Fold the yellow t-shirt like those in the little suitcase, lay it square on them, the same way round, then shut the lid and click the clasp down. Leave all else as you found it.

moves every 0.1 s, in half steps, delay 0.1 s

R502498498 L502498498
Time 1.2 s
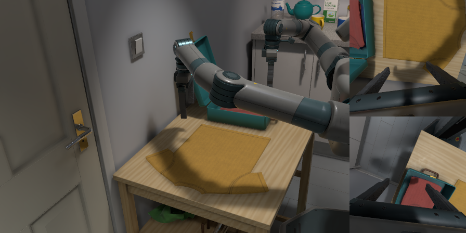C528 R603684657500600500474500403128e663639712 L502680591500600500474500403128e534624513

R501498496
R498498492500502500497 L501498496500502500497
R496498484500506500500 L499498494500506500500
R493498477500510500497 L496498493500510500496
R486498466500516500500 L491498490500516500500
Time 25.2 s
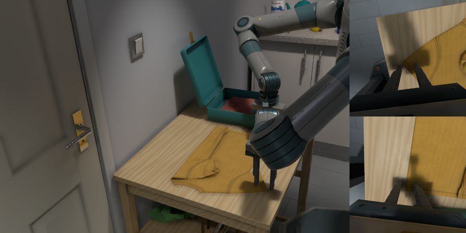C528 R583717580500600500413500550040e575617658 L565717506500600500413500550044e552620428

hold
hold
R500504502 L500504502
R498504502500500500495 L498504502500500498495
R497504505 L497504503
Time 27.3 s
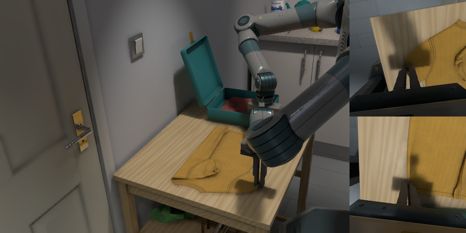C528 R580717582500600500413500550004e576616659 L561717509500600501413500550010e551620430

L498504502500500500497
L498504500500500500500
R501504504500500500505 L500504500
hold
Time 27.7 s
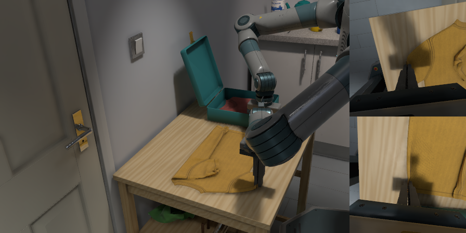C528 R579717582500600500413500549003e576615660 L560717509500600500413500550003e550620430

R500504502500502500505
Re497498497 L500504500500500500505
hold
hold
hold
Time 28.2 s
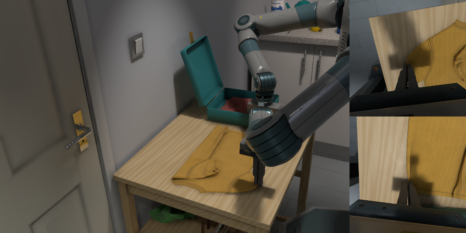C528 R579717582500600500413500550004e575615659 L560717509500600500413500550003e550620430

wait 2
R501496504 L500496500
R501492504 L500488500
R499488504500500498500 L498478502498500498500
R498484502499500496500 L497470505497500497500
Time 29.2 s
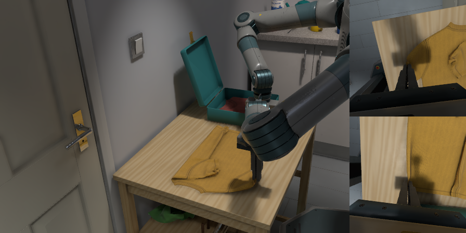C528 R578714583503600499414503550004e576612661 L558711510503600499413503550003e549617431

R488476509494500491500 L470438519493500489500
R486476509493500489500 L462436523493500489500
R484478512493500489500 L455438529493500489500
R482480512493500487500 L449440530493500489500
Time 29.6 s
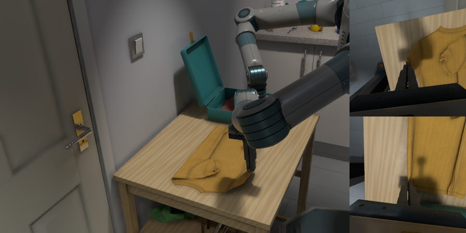C528 R576711584508600496414510550004e577609664 L553701513509600496414510549003e545610434

R480482513493500487500 L446448533493500487500
R480484513493500487500e506478515 L443454536493500487500
R478486513493500489500e507486515 L441464536493500487500
R476488514493500489500e507488515 L437470537493500489500
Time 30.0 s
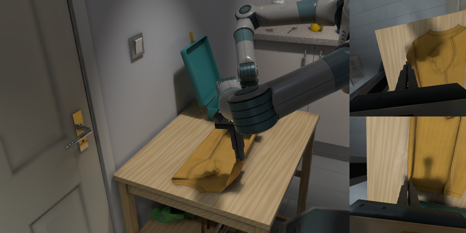C528 R573708586515598492415517549004e578606666 L544693518516598492415518549003e540605441

R477492516493500489500e509498514 L437478539493502489500
R479494515493500487500e506500509 L437484539494500491500
R478496513491500488500 L437492539493500489500
R478498511491500490500 L437500537493500489500
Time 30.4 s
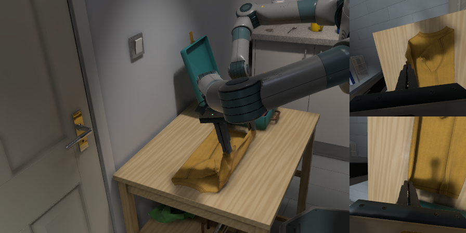C528 R569707588522597488416525549004e579604669 L534690524522597488416525548003e535603450

R480502511491500490500 L437508537493500489500
R480504513493500489500 L439514537493500489500e477508581
R482506512493500489500 L442520534492500492500e480516585
R482506512493500489500 L444526533492500492500e483522588
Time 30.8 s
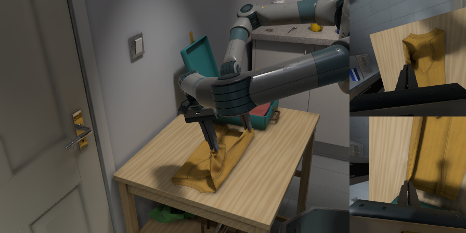C528 R565707590528595484418532547004e580606670 L523691530529594484418533547003e532604462

R484510510493500487500 L447534530493500489500e489530585
R486510509493500487500 L449540530493500489500e492536590
R488512509493500487500 L455546527493500489500e495538594
R489512507493500489500 L460548523494502491500
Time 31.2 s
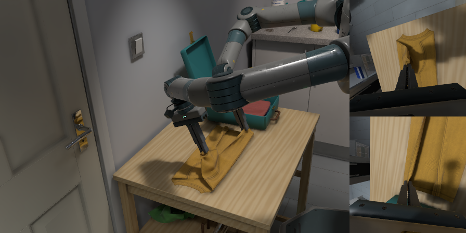C528 R562709592535592480421540546004e581609670 L514697535535592480420540545003e530608475

R493514506493500489500 L468548520494502493500
R495512503496500491500 L474548514494500493500
R497510503496500493500 L484546510494500493500
R498510500496500493500 L489540507497500495500
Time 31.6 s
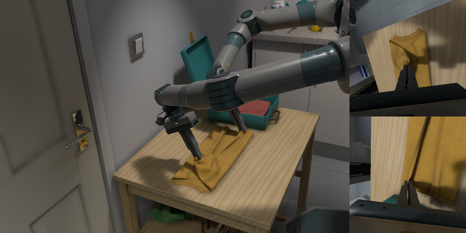C528 R561711593540589477423546544004e581612669 L509705539540589477423546544003e530614489

R500508500497500495500 L493534504497500495500
R500506500497500495500 L496526501
L498518502
L500512500498500498500
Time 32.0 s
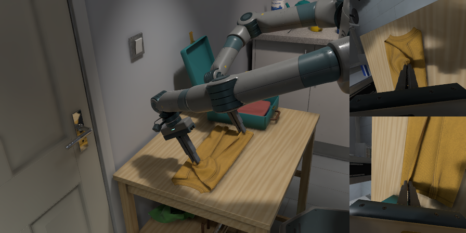C528 R560713593543587475425549543004e581614668 L507711539543587476425549543003e531619496

R502500500
hold
hold
hold
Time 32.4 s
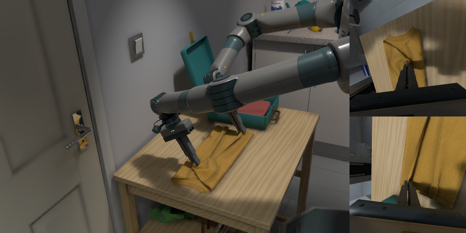C528 R560713593543587475425550543004e581615667 L507712540544586475425550543003e532621499

hold
hold
hold
R502498498 L503498497
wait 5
R500500500502500502500 L500498500503500503500
R498502502503500505500 L497500503504500507500
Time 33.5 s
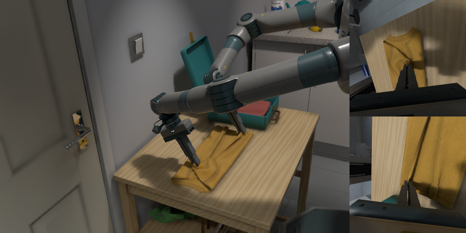C528 R560713593543587475425550543004e581615667 L507712539544586475425550543003e532621499

R498502502507500511500 L495502503507500511500
R497502503507500515510 L495502503507500515510
R495502503511500520508 L493502504511500520509
R493502504514500524505 L493500504514500524515
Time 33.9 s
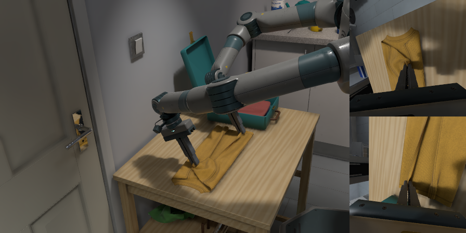C528 R560714594539589478423545545013e581614668 L506713540539589477422545544003e531620495

R491500504514500526500 L491500506516500525500e496482446
R489500507514500527504 L489500507516500525519e497482449
R485500507514500527500 L488500509516500525500
R484500510514500527500 L486498509516500527500
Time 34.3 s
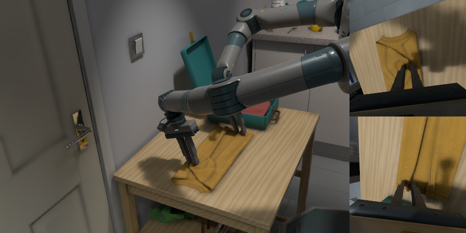C528 R558714595527595485418531548022e580609668 L504713541527595484417531547022e530617486

R482498510514500526500e490476492 L482496512514500526500
R478498511514500524500e490476492 L480496513514500524500
R476498514511500520500 L479498515513500520500
R476498514510500518500 L476498514512500518500
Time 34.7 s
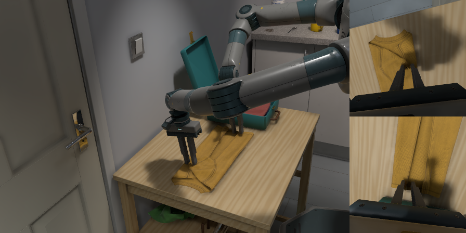C528 R555714596513599493414515549022e579605668 L501713543513599492414515549022e531615478

R475496516510500516500 L475496516510500516500
R477494516507500513503 L474494514507500513504
R476486514507500511500 L476486514507500511500
R478480513504500507509 L478478513504500507509
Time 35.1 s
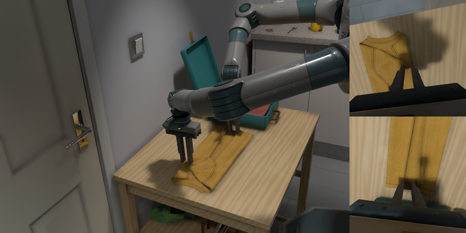C528 R551714599504600498413504550025e578603667 L497713545504600498413504550025e531614476

R482468510 L482468510503500505500
R486458509500500502507 L486458509501500504508
R489448507 L491448506500500502500
R495444505500500500504 L495442505500500500504
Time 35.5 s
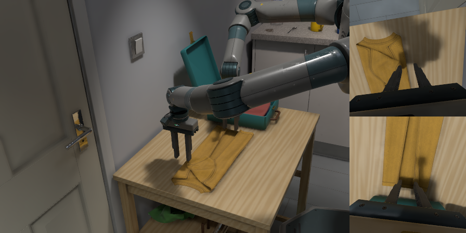C528 R547710601500600500413501550041e578600668 L493709547500600500413500550042e530612476

R497446503e501462504 L497446503e493470506
R498454502 L498454502
R500470500 L500470500
hold
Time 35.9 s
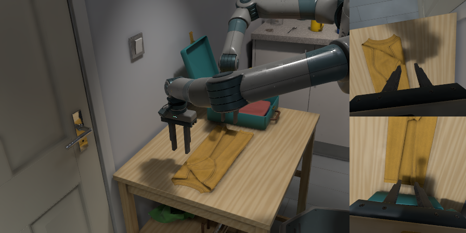C528 R546702601500600500413501550045e579594669 L492701548500600500413500550046e529607475

hold
R502496500
L502496500
hold
hold
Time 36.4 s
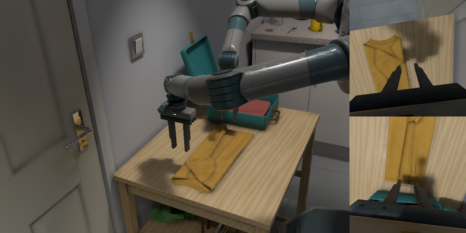C528 R546700601501600500413501550045e579593669 L492699548501600500413500550046e529606475

hold
R503498503 L503498503 B501501500
R506498507 L506498507 B502503500
R510498510 L510498510 B502506500
R513498513 L513500513 B503508500
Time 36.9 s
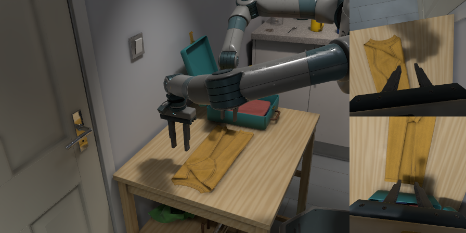C528 R546700602501600500413501550045e579593669 L492699548500600500413500550046e529606475

R519498518 L519498518 B505510500
R521498522 L521498522 B506511500
R522500526 L523498528 B506512500
R525500529 L527498529 B506513500
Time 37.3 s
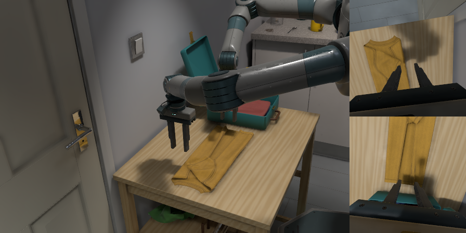C528 R545700601500600500413501550045e578593669 L491699547500600500413500550046e526606473

R528498531 L529498530 B506513500
R529498530 L529498530 B506513500
R528498531 L527498529 B506513500
R525498529 L525498527 B506513500
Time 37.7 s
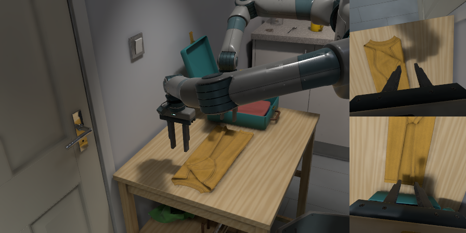C528 R545700601500600500413501550045e578592669 L492699547500600500413500550046e521607471

R522498526 L522498526 B505511500
R521498522 L522498524 B505509500
R519498518e511492512 L519498520 B504508500
R516498515e508492508 L516498515 B503506500
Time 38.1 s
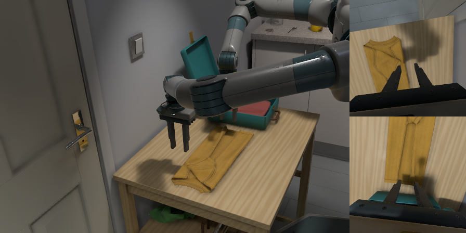C528 R545700601500600500413501550045e578592669 L491699547500600500413500550046e518607470

R512498509e505496505 L510498508 B501504500
hold
hold
L504498501
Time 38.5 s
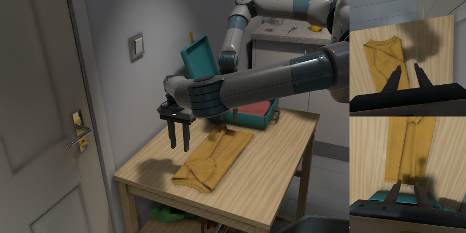C528 R546700601501600500413501550045e578591668 L492699547500600500413500550046e516607469

R500500500
hold
hold
hold
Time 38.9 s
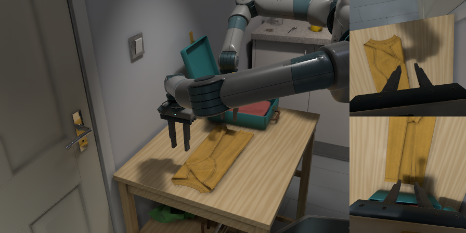C528 R546700601501600500413501550045e579591668 L492699548500600500413500550046e517607469

hold
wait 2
R502496500e500504500 Le498506502
Re499508504 L502496500
Re503510503 Le498514500
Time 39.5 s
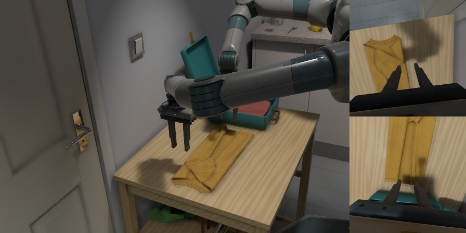C528 R546700601501600500413501550045e578591668 L492699548500600500413500550046e517608469

Re503512503 Le498516498
Re505514503 Le498522498
Re505518503 Le498524498
Re505518503 Le498524498
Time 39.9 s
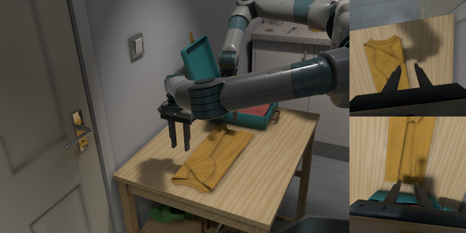C528 R546700601500600500413501550045e579593669 L492699548500600500413500550046e516610469

Re505520503 L502496498e498524498
Re507520503 Le498524498
Re507520503 Le498526498
Re507522503 Le498528498
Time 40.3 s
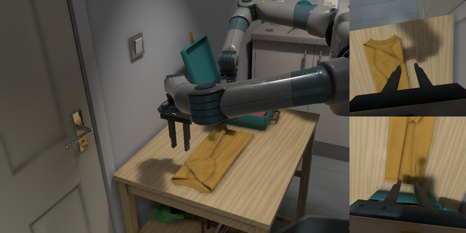C528 R546699601500600500413501550045e581596670 L492698548500600500413500550046e516613468

Re507522503 Le498526500
Re507520503 Le498522502
Re506520501 L502500500e498522502
R502500498e506522501 Le498524502
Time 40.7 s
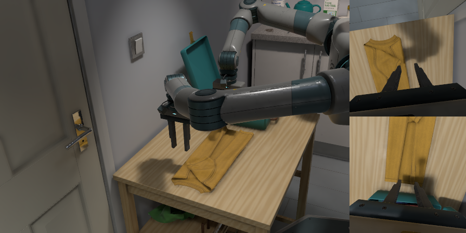C528 R546699601500600500413501550045e582599671 L492698548500600500413500550046e516617467

Re506522501 Le498524502
Re504516499 Le500520502
L502498498
hold
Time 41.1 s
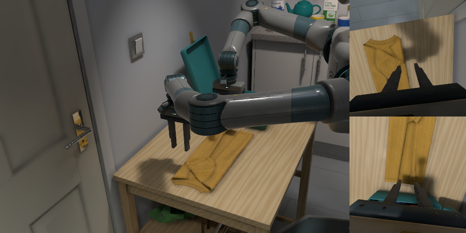C528 R546700601500600500413501550045e584602671 L492699548500600500413500550046e515620467

hold
R502500500
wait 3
R494506501500500500496 L502498500500504500500
R485514506 L504498499500510500497
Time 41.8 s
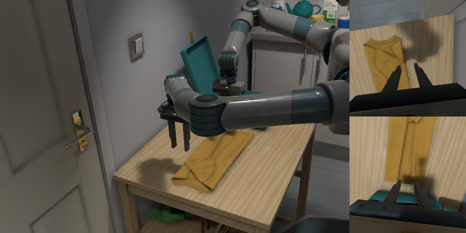C528 R546700601501600500413501550045e584602671 L492699548500600500413500550046e515620466

R474526510500500500496 L504498501500514500500
R464534514 L505498503500516500500
R462540515500500500496 L505498505500516500500
R464542514 L506498507500516500500
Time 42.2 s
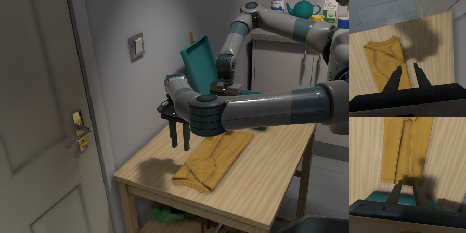C528 R542703603501600499413501550038e583604671 L493699548501600500417501555043e515620467

R470542511500500502496 L508498506500514500500
R479540509 L508498506500514500500
R485536506500500502496 L510498508500516500497
R492530502 L510498508500516500500
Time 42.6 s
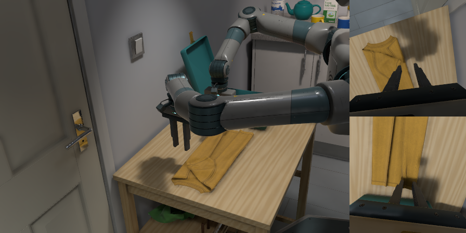C528 R537710605501600500413501550030e581609670 L493699549501600500422501562043e515621468

R502520498500500500496 L510498510500516500500
R513512493 L509498510500516500500
R520506489500500500496 L509498512502522500500
R526502486 L511498512502528498500
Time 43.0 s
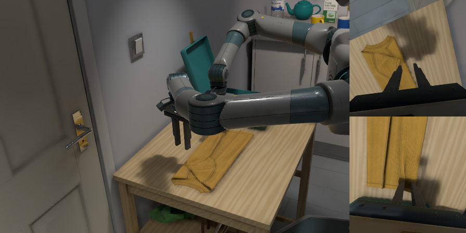C528 R536714605501600499413501550022e580612669 L495699551501600500428501569040e515621469

R527500484500500500496 L512498516501534496500
R529498483e497496497 L513498520499536496500
R531498483500500500496 L514498524499536496500e499500531
R533498482 L516498525499536496497
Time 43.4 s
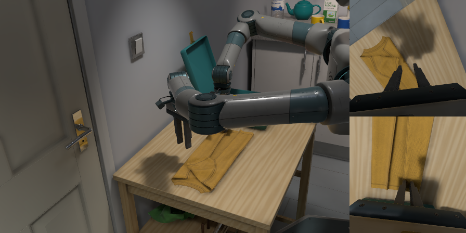C528 R540715603501600499413501550014e580612669 L496699553503600500440502580040e515622471

R534498480500500500497 L516498527501536496500
R534496480 L519500530501538496500
R532490480500504500506 L518500533501538496500
R533484482500510500509 L518500535501538496500
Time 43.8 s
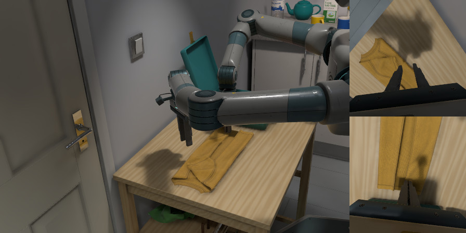C528 R545715600501600499413501550003e580612669 L499699558505600499458503591037e515621476

R533476482500514500500 L521498536501536496500
R535474484500516500504 L523500538501536496500
R535476484500524502500 L523500540501536496500
R536480486501534504504 L523500540499538496500
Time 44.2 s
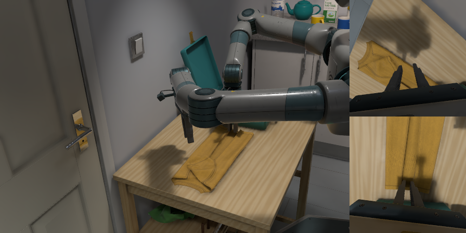C528 R550712597500600499417501555016e580610669 L502699564507600498478504598037e515623483

R536484486501540506500e503494503 L524500542499538496500
R536486488501542506504e500494498 L524500542501538496500
R536488488501544506500 L526500543501536496500
R536490488501544506504 L526500543501536496500
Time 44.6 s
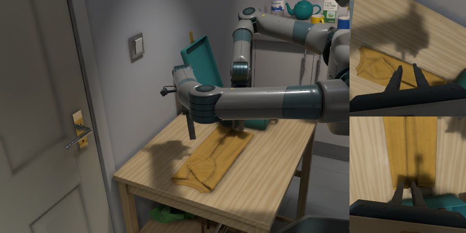C528 R556709595498600500429498571024e581609670 L505699571509599496499504600037e516624490

R534492488501544506500 L526500543501536496500
R532492489501544506504 L528500543501536496500e511500555
R528492489499544506500 L530500542502530498500
R526492490499544506504e494506493 L533502546502524500500
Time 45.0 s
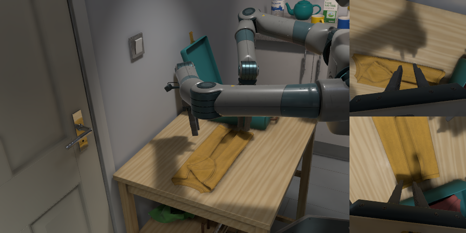C528 R561708594494600502449496586032e581610670 L509699578511599494520504598037e518624499

R521494493501544506500 L538504551502518500500
R515496494501544506500 L541506554502516500500
R511500495499544504500 L546508557502516500500
R506500499499544504500 L548508559502516500500
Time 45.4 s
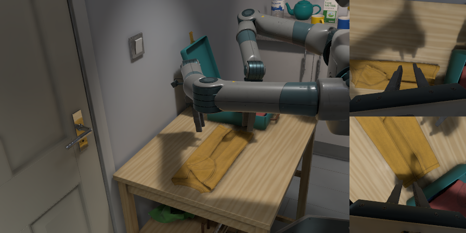C528 R565707592492600504472494596036e579611669 L515700586511599493532503595037e520624507

R506502501497544503500 L551510560502516500500
R506502501497542503500 L552510558502514500500
R504504501497542503500e506516509 L549512554504514499500
R505506503497542503500 L548512550504516499500
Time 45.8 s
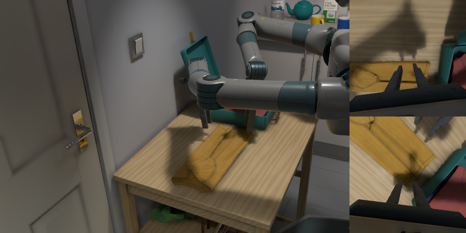C528 R565707593491599504497495600036e580614669 L523702596511599493540502592037e523626516

R503508503497544503500 L543512544504516499500
R503508503497544505500 L539512538502514500500
R503506503497544505500e506514507 L534512531502510500500
R505506503497542505500 L533514527
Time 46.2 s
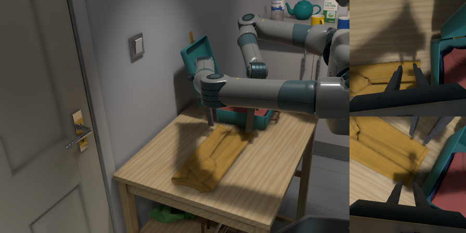C528 R566709594490599505521497598036e581617670 L530704604511599493548501588037e527628523

R502504502497542503500 L530516522
R502502502497540503500 L527516520
R502500500498530502500 L524516517
R502500500 L522516514
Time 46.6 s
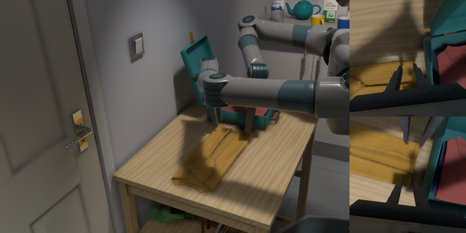C528 R566710594489599505543500590036e582620671 L535707608511599494550500587037e529630528

L519512510
L514508507
hold
L504502501
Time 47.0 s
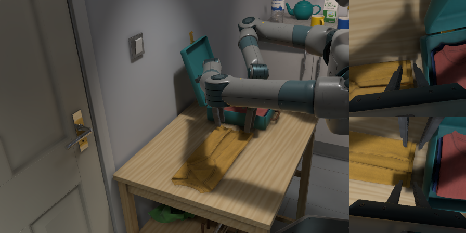C528 R566710594489599506550501587036e582621671 L538710610511599494550500587037e531632530

hold
hold
hold
R502502498 L502502498e501494506
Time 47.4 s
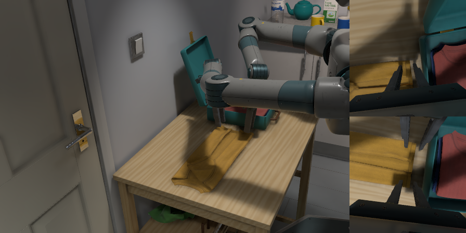C528 R566710594489599506550501587036e581621671 L538710611511599494550500587037e531633530

R502506498 L502506498e502500502
R502512498 L502510498
R502516498 L503514495
R500520498 L503520495
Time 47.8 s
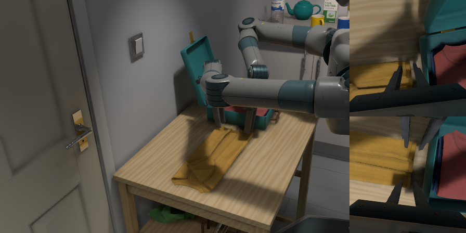C528 R566711594489599506550500587036e581621671 L538711611511599494550500587037e531632531

R500520498 L503522495
R502522500 L503522497
R502520500 L503520497
R502518500 L502516498
